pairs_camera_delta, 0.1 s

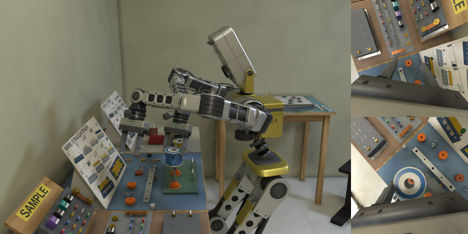R -8 143 1491, -20 98 -9, -85 -13 51, 75. L -177 129 1344, -20 98 -9, -85 -13 51, 59. Base. Camera 733, -2 -96 -28

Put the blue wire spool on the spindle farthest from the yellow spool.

R: position x=+0 y=+3 z=+1 rotation rx=+0.0 ry=-0.1 rz=+0.0 grip=-11 | L: position x=+0 y=+0 z=+0 | base forward=+0 left=+0 turn_left=+0.0
